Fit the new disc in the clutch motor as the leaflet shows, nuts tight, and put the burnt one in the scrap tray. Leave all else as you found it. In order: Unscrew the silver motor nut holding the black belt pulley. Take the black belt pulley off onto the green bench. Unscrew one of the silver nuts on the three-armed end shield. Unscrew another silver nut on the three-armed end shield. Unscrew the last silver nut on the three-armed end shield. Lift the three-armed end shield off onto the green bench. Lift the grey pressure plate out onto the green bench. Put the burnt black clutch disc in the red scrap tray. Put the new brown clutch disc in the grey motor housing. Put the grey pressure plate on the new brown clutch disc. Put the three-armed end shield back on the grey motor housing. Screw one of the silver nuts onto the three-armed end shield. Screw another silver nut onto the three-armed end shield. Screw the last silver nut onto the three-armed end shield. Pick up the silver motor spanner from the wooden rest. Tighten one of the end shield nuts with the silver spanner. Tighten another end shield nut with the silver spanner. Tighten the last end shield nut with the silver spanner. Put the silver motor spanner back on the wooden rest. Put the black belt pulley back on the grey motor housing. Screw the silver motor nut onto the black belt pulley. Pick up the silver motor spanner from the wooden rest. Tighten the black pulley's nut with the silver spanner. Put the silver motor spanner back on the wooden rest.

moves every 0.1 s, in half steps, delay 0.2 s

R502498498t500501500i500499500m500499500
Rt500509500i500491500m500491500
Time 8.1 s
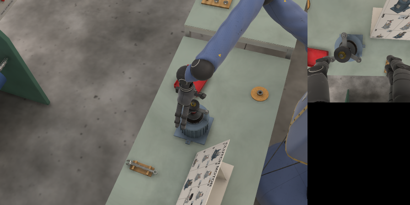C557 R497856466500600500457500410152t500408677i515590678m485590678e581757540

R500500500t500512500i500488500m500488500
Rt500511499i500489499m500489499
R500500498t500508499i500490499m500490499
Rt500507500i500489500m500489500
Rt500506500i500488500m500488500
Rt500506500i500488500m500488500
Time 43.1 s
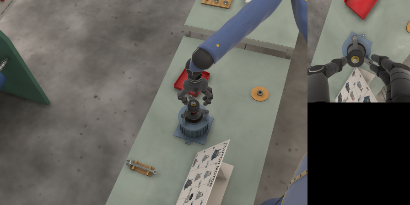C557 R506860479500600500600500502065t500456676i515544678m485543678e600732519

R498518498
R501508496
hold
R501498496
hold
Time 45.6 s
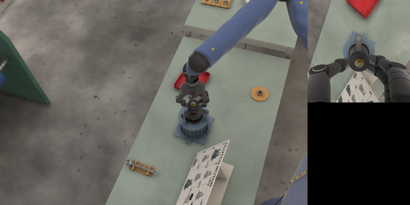C557 R504865479500600500600500502048t500464676i515534678m485536678e596735519

hold
R501492496
R501486496
R501484496
R501486496
R501490496
hold
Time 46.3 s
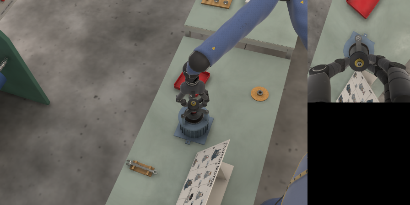C557 R504864479500600500600500502048t500464676i515534678m485536678e597734519

hold
R501488496
R500480498e505490497
R498468498e509484494
R496458497e509484494
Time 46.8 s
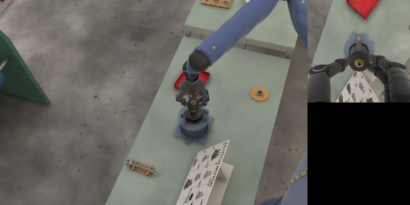C557 R504862479500600500600500502048t500464676i515534678m485536678e597733519

R486462508e503490492
R472470519e492494490
R451482534e476504488
R435490543e462510485
R433502547e456518486
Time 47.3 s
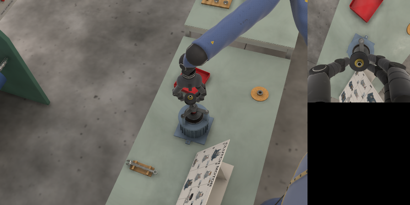C557 R499853482500600500600500502048t500464676i515534678m485536678e598729516

R435510543e453536500
R442520538e455554512
R451528534
R458536529
R466536522
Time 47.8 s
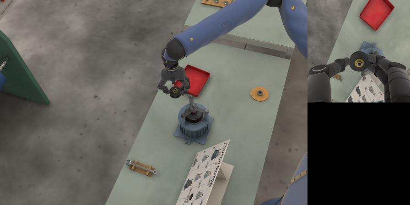C557 R482856494501600499600499502048t500464676i515534678m485535678e587736514

R473540515
R480542511
R486544508
R488542508e483548517
R488544508e484560523
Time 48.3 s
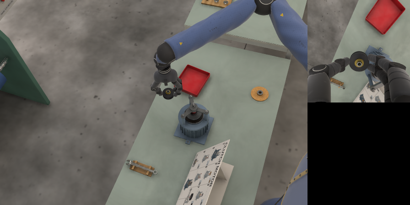C557 R474868500501600500600499502048t500464676i515534678m485535678e578745514

R489546506
R489544506
R489542504
R489542504
R489544506
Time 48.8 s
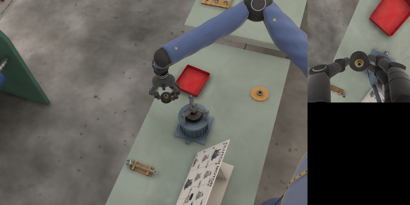C557 R470881503501600500600499502048t500464676i515534678m485535678e573756517

R489544506
R491544505
R493544505
R491542503
R494544501
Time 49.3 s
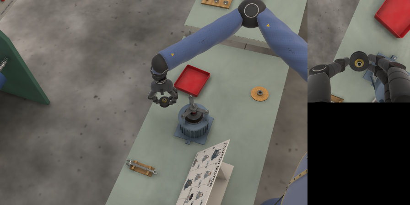C557 R467894505501600500600499502048t500464676i515534678m485535678e569765517

R493542503e485548505
R493544503e490560512
R493544503
R496544501
R496538499
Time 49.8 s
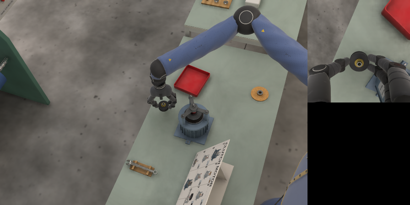C557 R465907506501600500600499502048t500464676i515534678m485535678e565776519

R498532498
R500522498
R502514498
R502506498
hold
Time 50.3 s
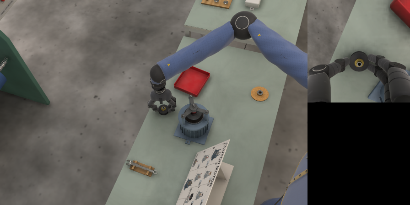C557 R464917507501600500600499502048t500464676i515534678m485535678e563783519

hold
Rt500508498i500495499m500494499
Rt500501500i500500501m500500501
Rt500498500i500502500m500502500
Rt500497500i500503500m500503500
Rt500496500i500504500m500504500
Rt500493500i500507500m500506500
Ri500507500
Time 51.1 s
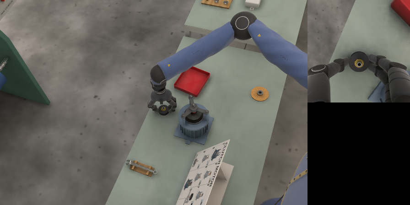C557 R464918507500600500600500502054t500461676i515536678m485538678e563784519

hold
Rt500499500
hold
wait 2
R501486496
R500474498
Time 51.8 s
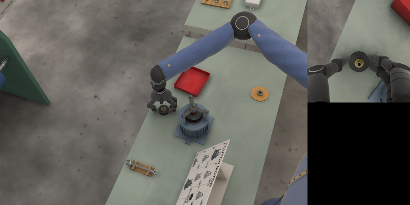C557 R464918507500600500600500502066t500455676i515544678m485543678e563784519

R500456498
R501448496
R501454496
R500466498500500500500
hold
